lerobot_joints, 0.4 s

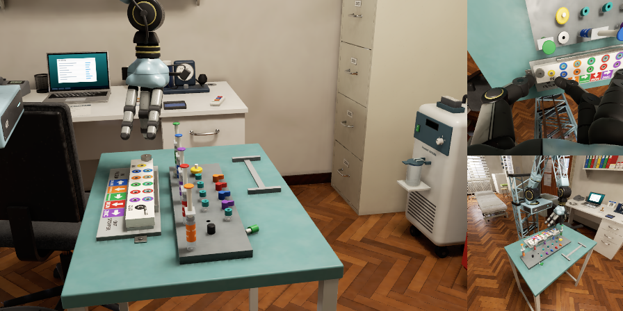R joints -19 19 -27 132 7 34 95, 504 -62 127, -5 -7 -100, -32 -94 8, 38, tips 0 -32 176, 30 125 157, 0 29 178, -30 122 160. Torso joints 521. Camera 395 -1228 466, 25 91 -34, 96 -27 -1
{"j1.pos": -18.7, "j2.pos": 18.7, "j3.pos": -27.0, "j4.pos": 132.2, "j5.pos": 7.5, "j6.pos": 33.5, "j7.pos": 95.3, "grip.pos": 25, "thumb_x.pos": 0.0, "thumb_y.pos": -32.0, "thumb_z.pos": 175.8, "index_x.pos": 30.3, "index_y.pos": 125.1, "index_z.pos": 156.7, "middle_x.pos": 0.0, "middle_y.pos": 29.0, "middle_z.pos": 177.8, "ring_x.pos": -30.3, "ring_y.pos": 121.6, "ring_z.pos": 159.8, "t1.pos": 520.8}

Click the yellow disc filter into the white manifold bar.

{"j1.pos": -10.4, "j2.pos": 21.1, "j3.pos": -23.7, "j4.pos": 117.5, "j5.pos": 3.6, "j6.pos": 49.0, "j7.pos": 72.3, "grip.pos": 25, "thumb_x.pos": 0.0, "thumb_y.pos": -32.3, "thumb_z.pos": 175.5, "index_x.pos": 30.3, "index_y.pos": 124.9, "index_z.pos": 156.9, "middle_x.pos": 0.0, "middle_y.pos": 29.1, "middle_z.pos": 177.7, "ring_x.pos": -30.3, "ring_y.pos": 125.4, "ring_z.pos": 157.1, "t1.pos": 520.6}
